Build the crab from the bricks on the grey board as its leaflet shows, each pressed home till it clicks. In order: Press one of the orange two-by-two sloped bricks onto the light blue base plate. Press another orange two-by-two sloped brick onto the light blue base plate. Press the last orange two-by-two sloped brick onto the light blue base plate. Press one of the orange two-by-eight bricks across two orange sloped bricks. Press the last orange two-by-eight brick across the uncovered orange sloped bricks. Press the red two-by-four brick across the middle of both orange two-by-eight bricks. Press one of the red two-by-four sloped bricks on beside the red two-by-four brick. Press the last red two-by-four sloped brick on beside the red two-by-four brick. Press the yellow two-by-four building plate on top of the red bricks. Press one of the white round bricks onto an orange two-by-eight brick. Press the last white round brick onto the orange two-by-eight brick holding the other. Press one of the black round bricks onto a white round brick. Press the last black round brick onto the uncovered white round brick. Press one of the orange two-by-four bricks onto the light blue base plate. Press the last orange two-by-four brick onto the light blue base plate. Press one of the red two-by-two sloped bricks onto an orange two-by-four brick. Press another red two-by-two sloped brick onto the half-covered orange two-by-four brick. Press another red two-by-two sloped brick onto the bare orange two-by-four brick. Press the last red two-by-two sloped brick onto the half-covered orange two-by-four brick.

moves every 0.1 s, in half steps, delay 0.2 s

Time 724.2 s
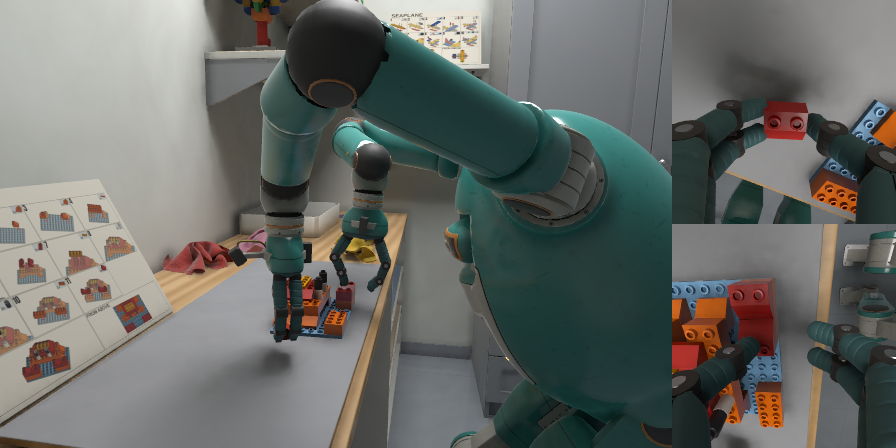C509 R512567480491600502598509485037t500472646i512526646m488526646e510495552 L482571427500600500472500596027t500523645i512479647m488480646e501480362

R474482564504546498500e532478550 L528480530500454500500e496478524
R460484598506572496500m500502500 L544484546500428500500e488480542
R452490618508586496500 L552490558498412502500e482476558
R450498626508590494500 L556498558498408500500e482478564
R446500628506592492500 L554502556498410500500e482482566
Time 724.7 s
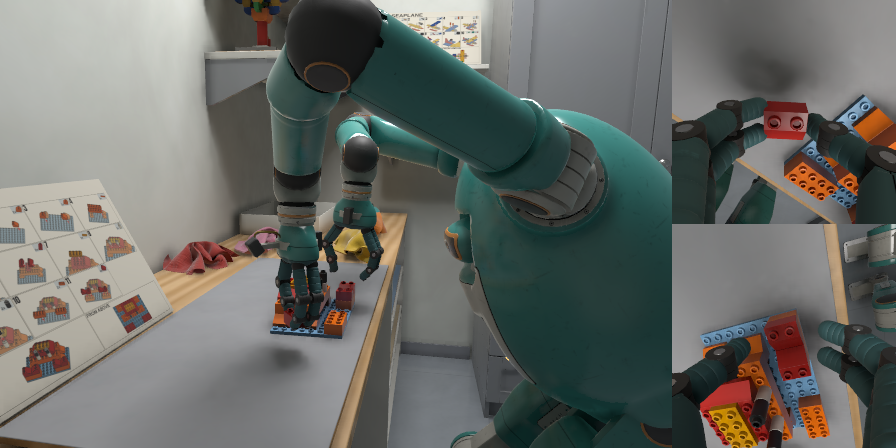C509 R504563499496600509580509440053t500464646i512535646m488535646e520491566 L491568436500600499430501572027t500523645i512479647m488480646e499475371

R446500626504592492500 L548506550500416500500e486484562
R446500626504592492500 L534510536500440500500
R446502628504594490500 L520512520500464500500
R446500628500592490500 L508508508500484500500
R446500630498592492500
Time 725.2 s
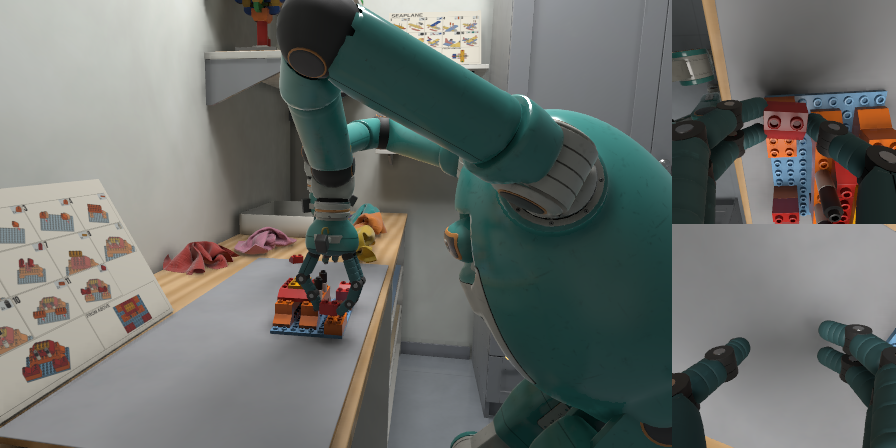C509 R492563531511599510515508401053t500464646i512535646m488535646e535492581 L501569446501600498402502519026t500523645i512479647m488480646e496471385

R448500630498592492500e520504514
R448504628498592492500
R448518624496588494500
R454536614494580496500
R466538584496556498500
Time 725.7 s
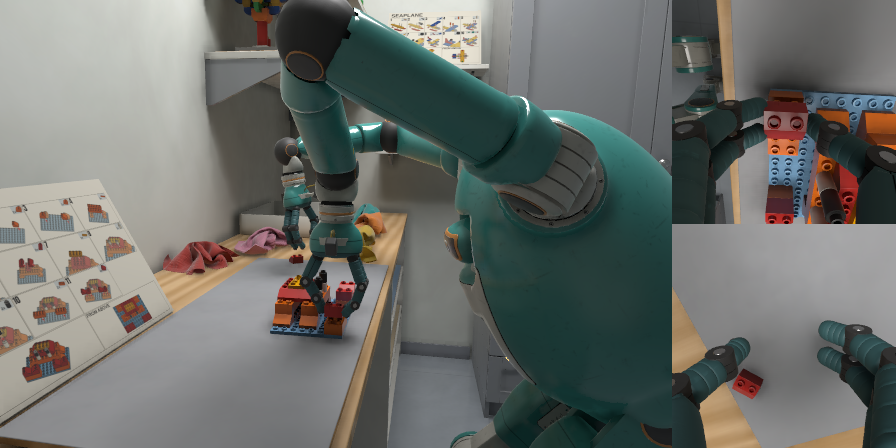C509 R479564565521597492435508424053t500464646i512535646m488535646e538496584 L502569447501600498401502515026t500523645i512479647m488480646e495471385

R480530546500532500500
R492516518502514500500
R498506504
hold
hold
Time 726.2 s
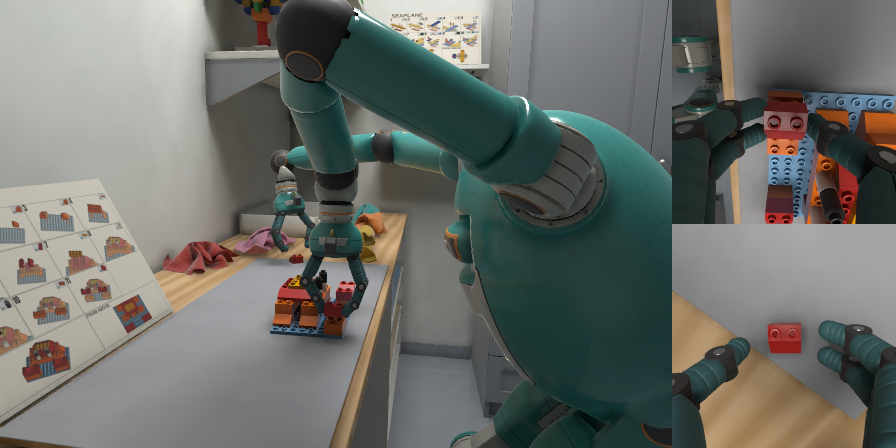C509 R473571581518597482412508453053t500464646i512535646m488535646e535501583 L502569447501600498401502515026t500523645i512479647m488480646e495471385

L500504500502500498500
L500508498502502496500
L500508498
L502508500500500498500
L502510500
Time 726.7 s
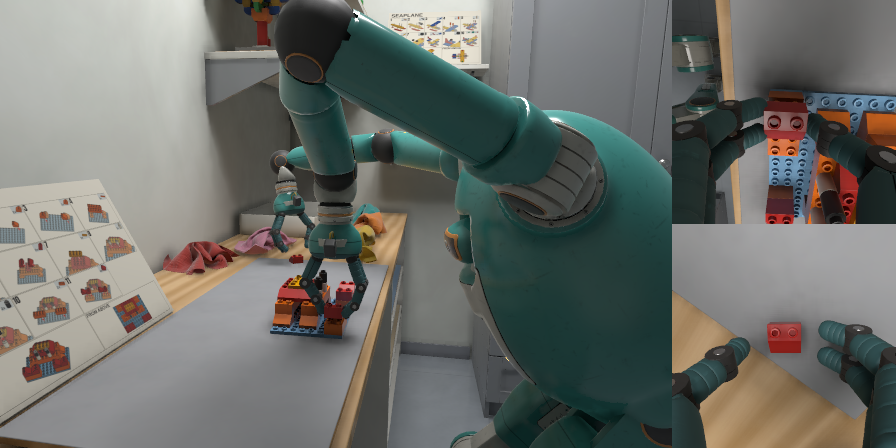C509 R473571581518597482412508453053t500464646i512535646m488535646e536501583 L502570447503600499401503516026t500523645i512479647m488480646e495473385

L500512500
hold
hold
hold
L498506502
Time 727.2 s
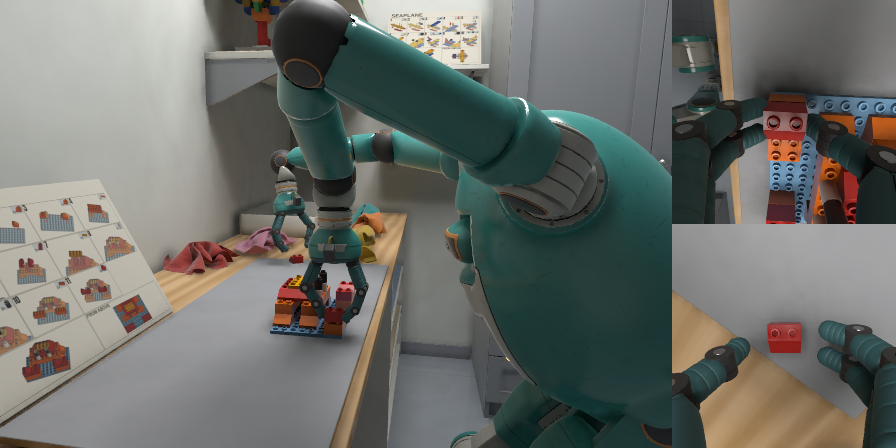C509 R473571581518597483412508453053t500464646i512535646m488535646e536501583 L502572447504600499401504516026t500523644i512479647m488479646e495474385

L498504504t500489497i500511496m500510497
hold
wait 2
L500514502498502496500t500481493i500516494m500516494
L498524502496502492500t500472488i500523491m500523491
L498528502496500492500i500523491
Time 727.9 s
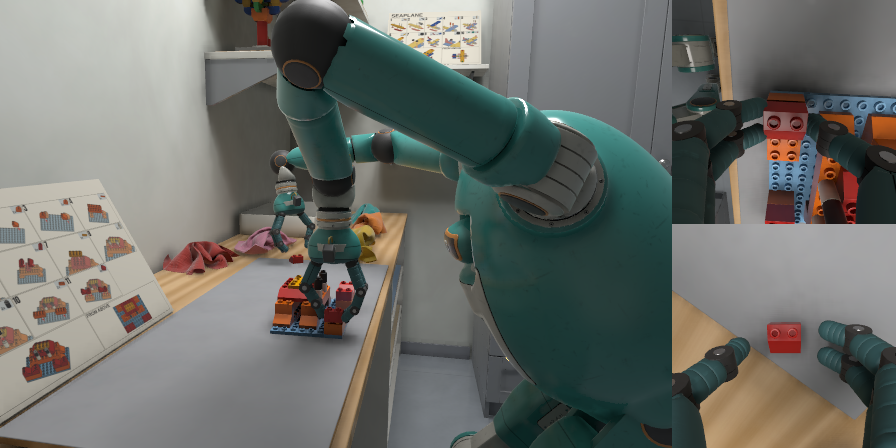C509 R473571581518597483412508453053t500464646i512535646m488535646e535501583 L502573447504600498401505516026t500523645i512480646m488480646e494474386

L500528502496500492500t500472487
L500528500
L502526500t500473488
L502514500502500502500
L504502500504500508500e504490498
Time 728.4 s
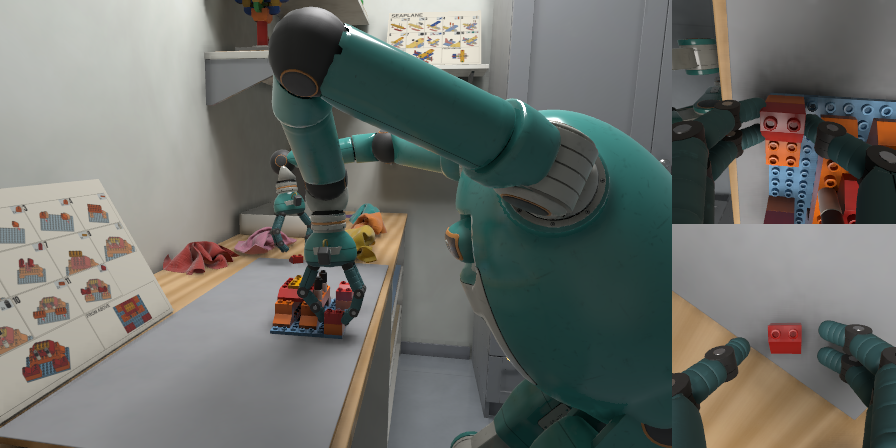C509 R473571581518597483412508453053t500464646i512535646m488535646e535501583 L501574447509600496402509516025t500520643i512478646m488479646e493476387

L504500500504500506500
hold
hold
hold
R502518502t500505500i500495500m500495500 L500500500t500485495i500512497m500512497
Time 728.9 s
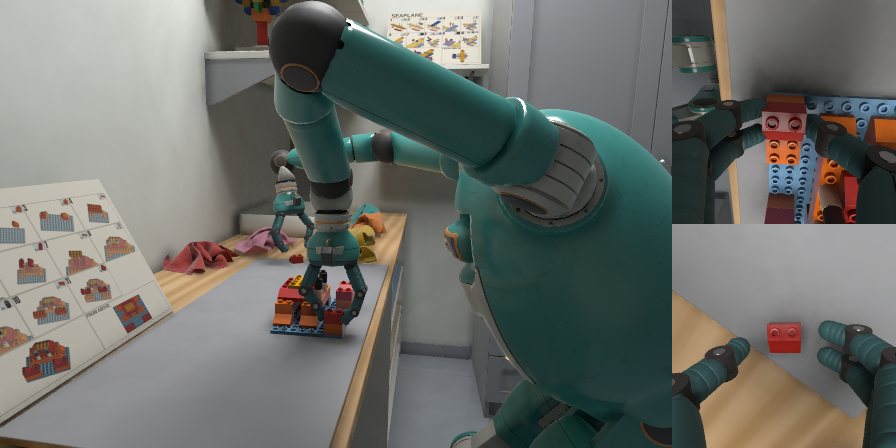C509 R473571581518597482412508453053t500464646i512535646m488535646e535501583 L502573447505600498402505516025t500522644i512479646m488479646e494475386

R504534502 L500498500t500500499i500501500m500501500
R504534502498502500500t500505500 L500496500t500501500i500499500m500499500
R502524500t500505500i500495500m500495500 L500494500t500502500i500498500m500498500
R500516500t500505500i500495500m500495500 L500488500t500503500i500496500m500496500
R500510500t500505500i500495500 L502484500t500508501i500490500m500490500
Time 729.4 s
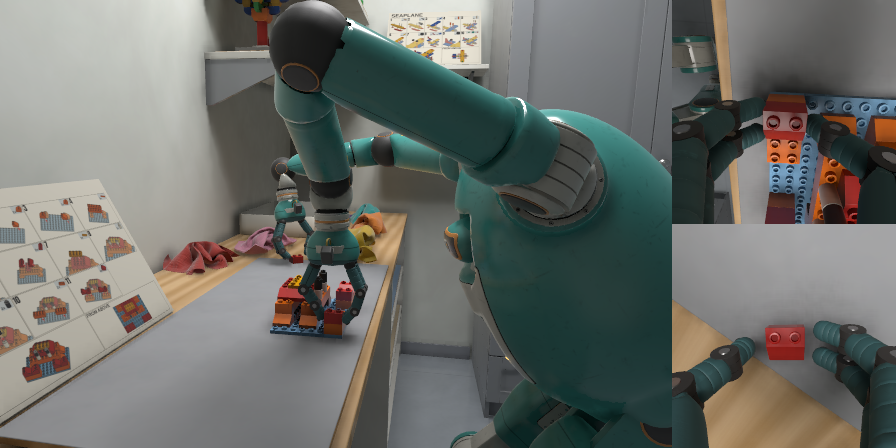C509 R474577581518597482412507454043t500470646i512530646m488530646e536504584 L502572447505600498402505516030t500524644i512477647m488478646e494474386

Rt500505500i500495500m500496500 L500480498t500510501
Rt500505500i500495500m500496500 L496478494t500507501
Rt500505500i500495500m500496500 L484466472500500502500
R502500498502498500500t500505500i500495500m500496500 L472454444e534480430
R506488484502490498500t500500499i500501500m500496501 L458448416502500504500m500499500e550486402
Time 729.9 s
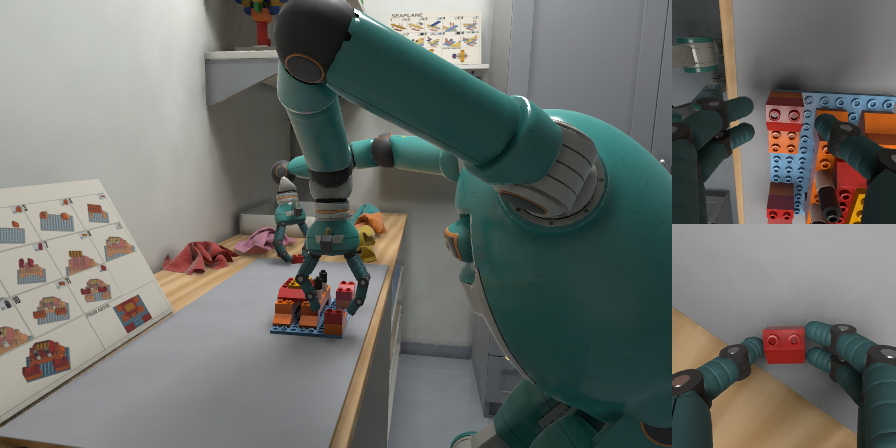C509 R473578581517597482412507453030t500477646i512523647m488524646e535504584 L500565443504600498401504516049t500534645i512468647m488468646e497471381

R510472460500476498500t500502499i500499499m500501500e502476500 L448448400502500504500e560498388
R518444416500452500500t500507498i500495499m500497499e504460498 L446448396502500504500e564508394
R528424378500430500500t500512497i500491498m500494498e500456494 L452452404e560512412
R534414360500420500500t500514495i500488497m500490497e488458484 L466462432500500502500e544508444
R534418358500418498500e474464472 L480476462
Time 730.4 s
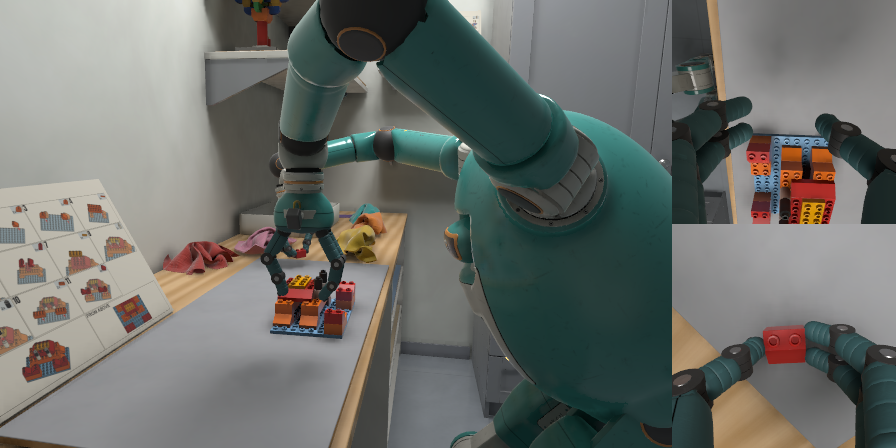C509 R477567564523597489432508427028t500479645i512523647m488524647e536497583 L487552420501600501401501516049t500534645i512467647m488467646e512471354

R534428356500414498500m500490497e462464460 L490488484498500502500
R534444354500414498500t500512496i500488496
R536470354500416498500
R536490354500416498500e436494428
R536500354498416498500e434492414 L500500502
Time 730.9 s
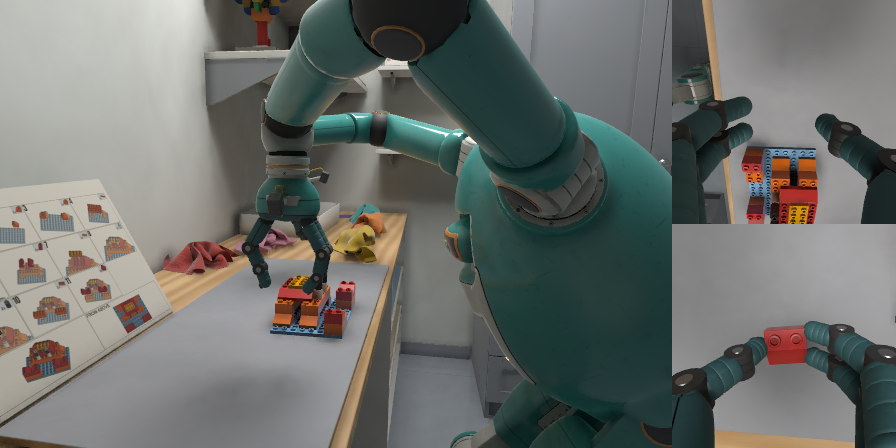C509 R486551526524597509504509400027t500479645i512523647m488523646e525489572 L485549415500600500401500517049t500534645i512467647m488467646e515472350

R536500356498418498500e436490400
R536500356500416500500
R536502356500416500500
R536500356498416500500
R536504360498420500500e470498368
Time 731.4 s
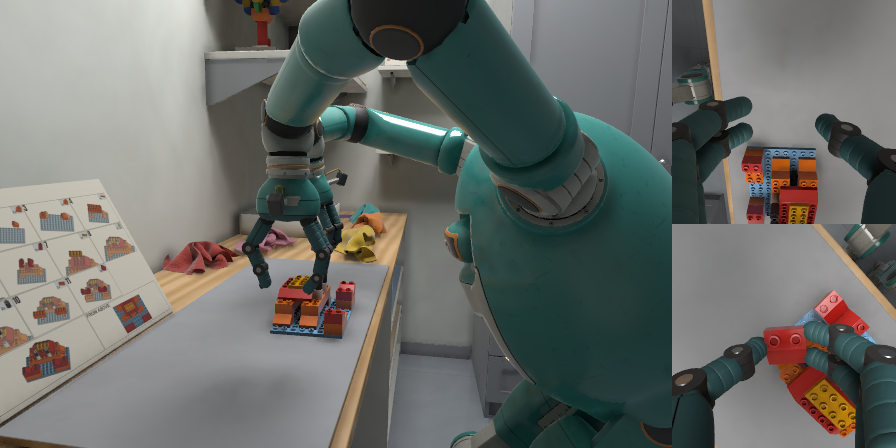C509 R495551483509596526579509439027t500479645i512522647m488523646e508488544 L485549415500600500401500517049t500534645i512467647m488467646e515471350

R532516374500428500500e482500380
R528532396500440500500
R516556438498464500500
R506574476498486500500
R500562496
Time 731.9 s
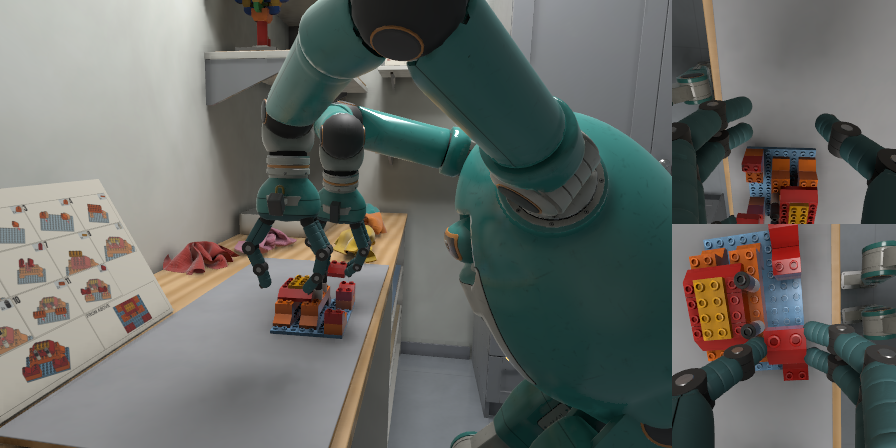C509 R502560457496596527599508486027t500479645i512522647m488523646e503491515 L485549415500600500401500517049t500534645i512467647m488467646e515472350

R500538500 L500500500
R500518500
R500506502500500500500
hold
hold
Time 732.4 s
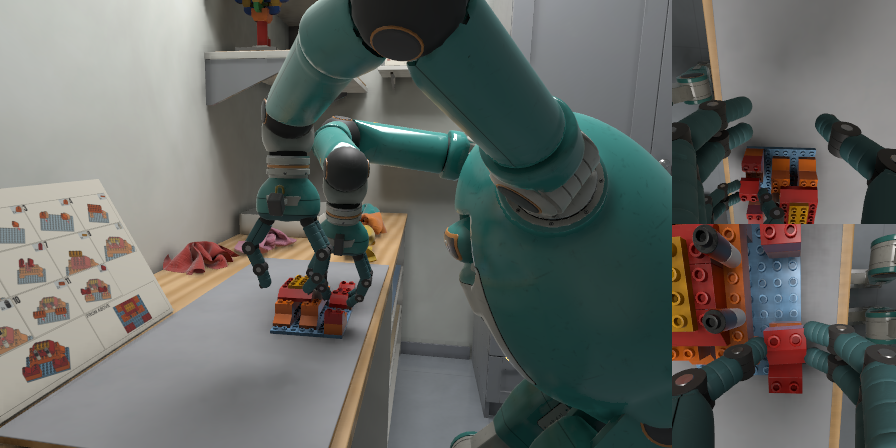C509 R502567457496596527599508487027t500479645i512522647m488523646e502497514 L485549415500600500401500517049t500534645i512467647m488467646e515472350

R496504500498504496500
R494512502498508494500
R496516502
R500518500500504498500
R500516498500502498500
R500514500
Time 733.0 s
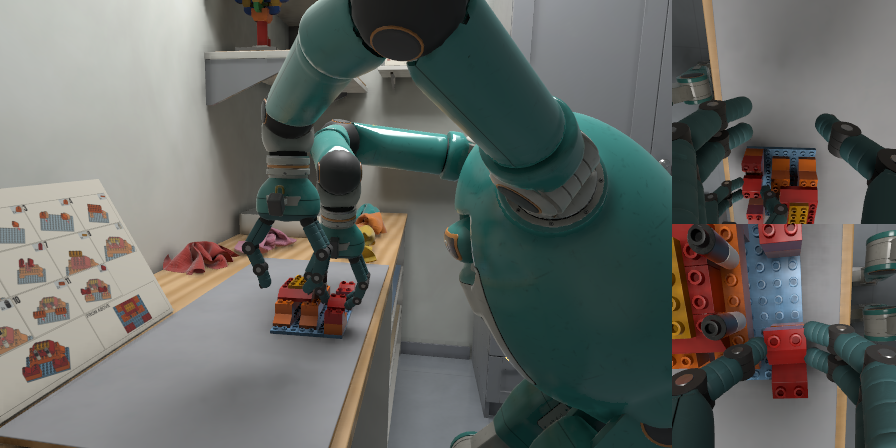C509 R501569457499597526598505483027t500479645i512522647m488523646e502500515 L485549415500600500401500517049t500534645i512467647m488467646e515472350

hold
hold
R500506502
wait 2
R502504502t500506499i500494499m500495499
R502502502t500501500i500499500m500499500
R502500502498500500500t500499500i500502500m500502500
R502496502t500498500i500503500m500503500
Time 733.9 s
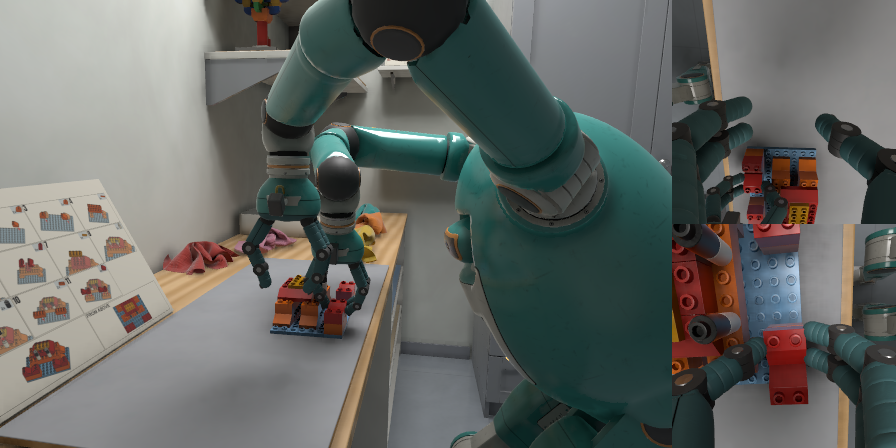C509 R501571457500597526598505482027t500479645i512522646m488523646e501500515 L485549415500600500401500517049t500534645i512467647m488467646e515472350

R502488502494500502500t500497500i500503500m500504500e502484512
R502480502488498504500e502480526
R502478502482496506500t500497500m500499500
R506482502480496508500m500499500
R516486498480496508500t500498500
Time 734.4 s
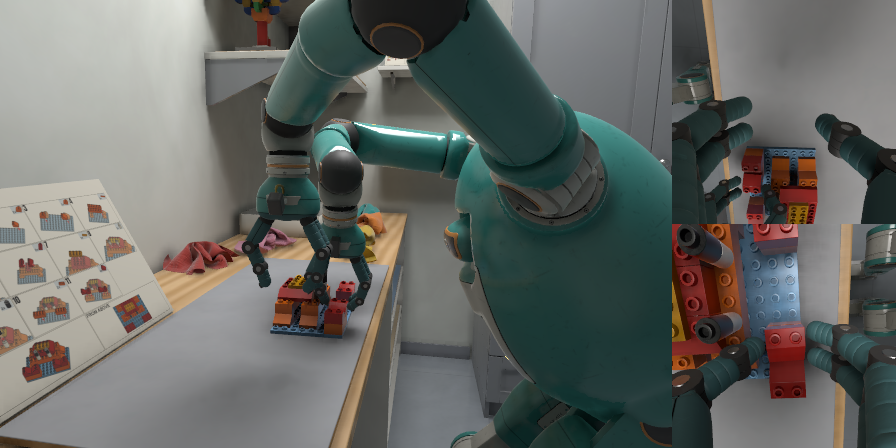C509 R502568457498598519598506483034t500475646i512526647m488527646e502498520 L485549415500600500401500517049t500534645i512467647m488467646e515472350

R528496496482498506500
R530502496486498504500
R522506496490498502500
R512514498494498502500
R504518500
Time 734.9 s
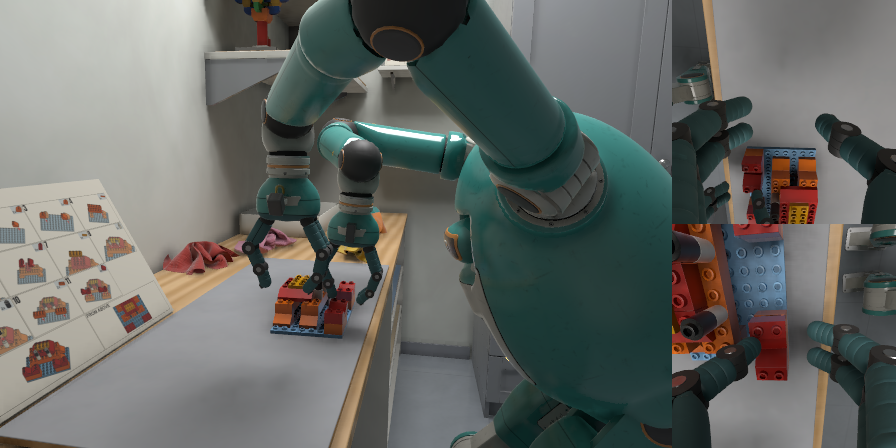C509 R507566456491600504598509485036t500473646i512526647m488526646e502498527 L485549415500600500401500517049t500534645i512467647m488467646e515472350

R502524500
R502530500
R502534502
R502536502
R502536502500500492500
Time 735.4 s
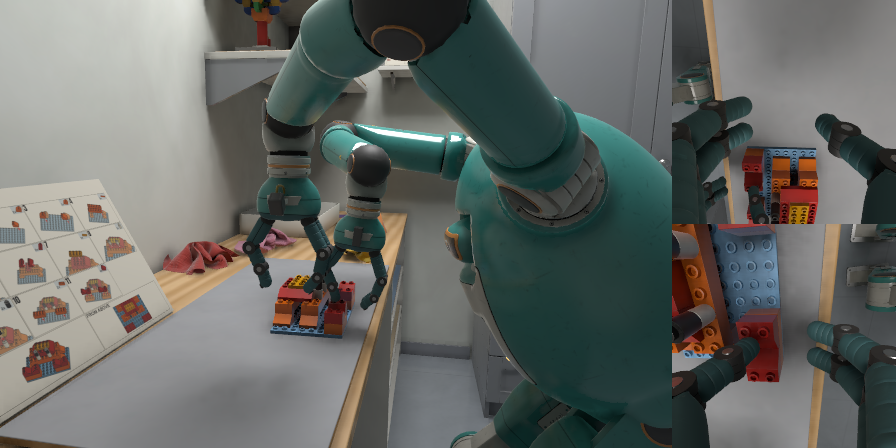C509 R507568455488599502598513485036t500473644i512526647m488526646e502499527 L485549415500600500401500517049t500534645i512467647m488467646e515472350

R504532502
R504512502t500500503
R504492502t500499503
R500490502t500501503
Rt500501501
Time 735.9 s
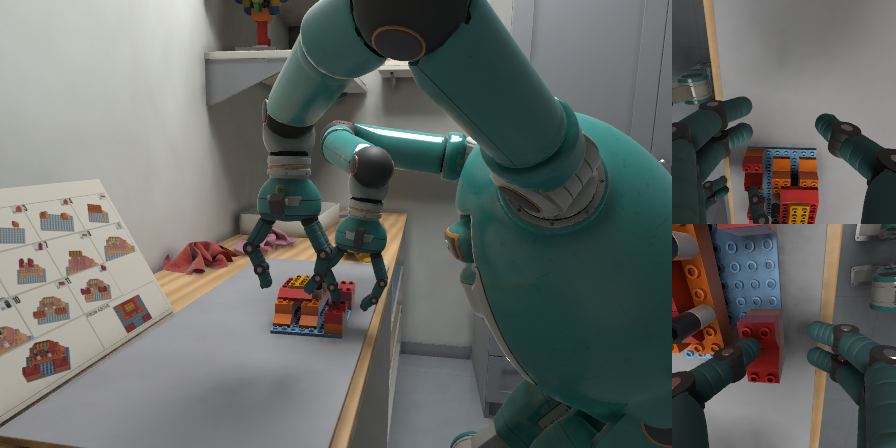C509 R508568455488599502598513485037t500472645i512526647m488526646e502499527 L485549415500600500401500517049t500534645i512467647m488467646e515472350

Rt500500499
hold
R500498500t500498499i500502500m500502500
R500486502t500493500i500507500m500507501
R498472510m500507500
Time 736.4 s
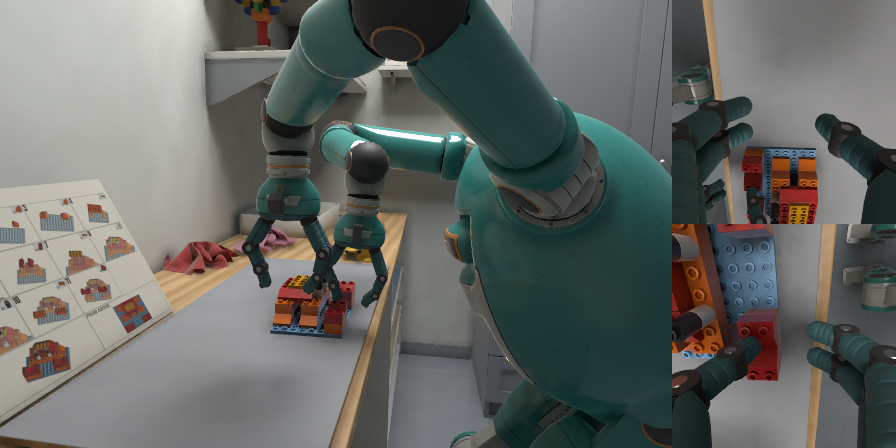C509 R508567456491600501598509485037t500472646i512526647m488526646e502499528 L485549415500600500401500517049t500534645i512467647m488467646e515472350

R494452538500500498500t500495500
R490438570500500496500e522460580
R484446606500500496500m500501500e536468612
R480464630500500496500e552486632
R478486640498500494500e568500638
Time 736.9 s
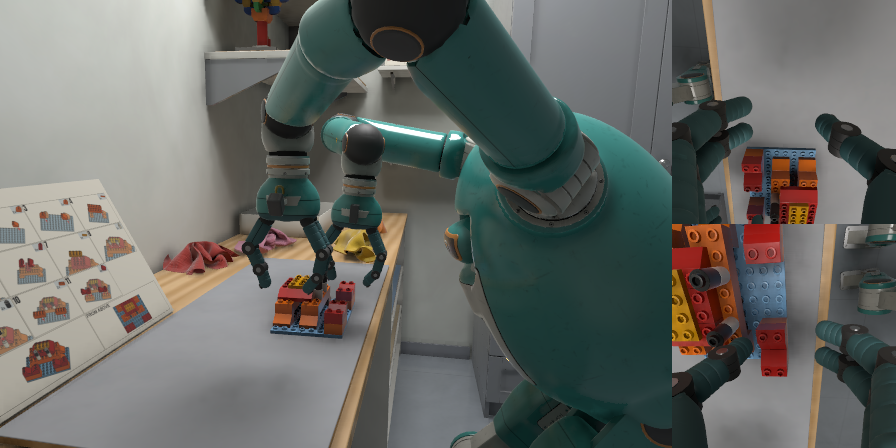C509 R506555470492600501599508485050t500466646i512533647m488533646e507492543 L485549415500600500401500517049t500534645i512467647m488467646e515472350

R478498640500500494500e578504628
R478500640500500494500e588504614
R478498634500500494500
R482498616500500494500
R484496590
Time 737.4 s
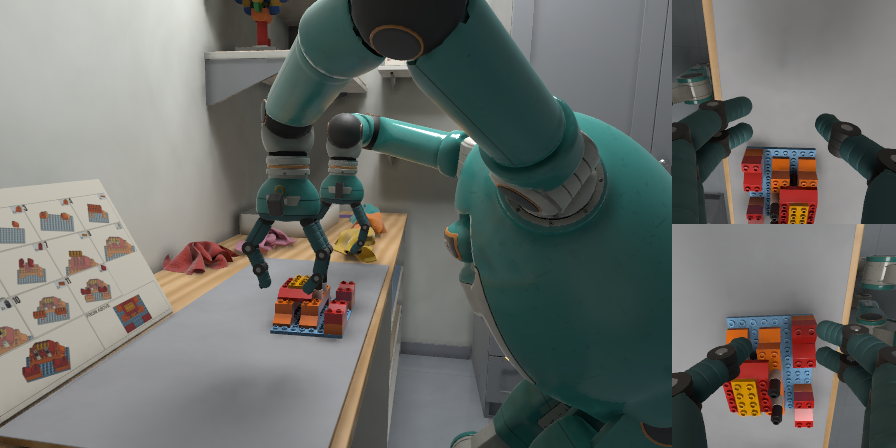C509 R501553507498600500599502485050t500466646i512533647m488533646e529492577 L485549415500600500401500517049t500534645i512467647m488467646e515472350

R490500550
R496504520
hold
hold
hold
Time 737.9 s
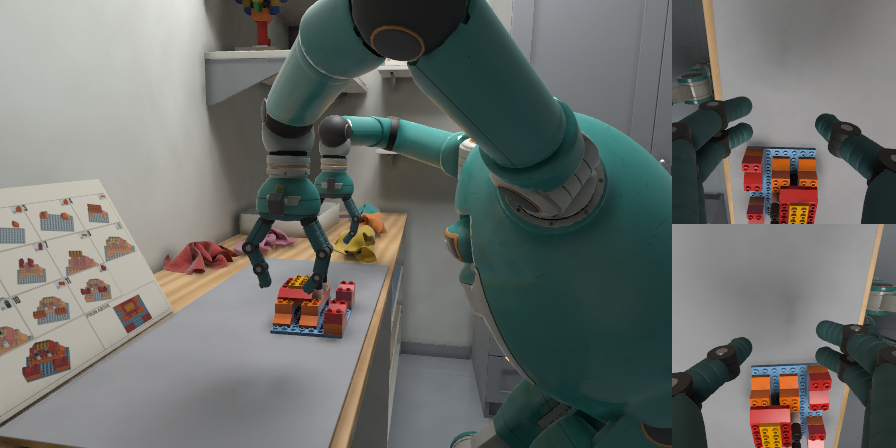C509 R499553520500600500599500485050t500466646i512533647m488533646e538493584 L485549415500600500401500517049t500534645i512467647m488467646e515472350

hold
hold
hold
hold
hold
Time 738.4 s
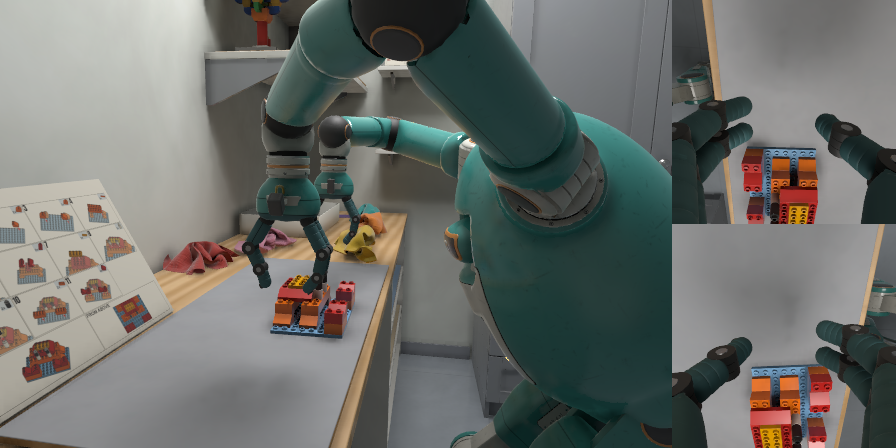C509 R499553520499600500599501485050t500466646i512533647m488533646e538493584 L485549415500600500401500517049t500534645i512467647m488467646e515472350

hold
hold
hold
hold
hold
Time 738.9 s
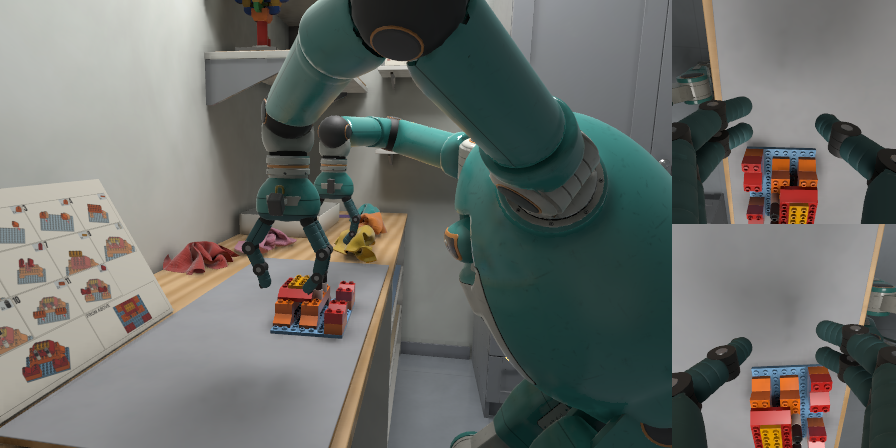C509 R499553520499600500599501485050t500466646i512533647m488533646e538493584 L485549415500600500401500517049t500534645i512467647m488467646e515472350

done
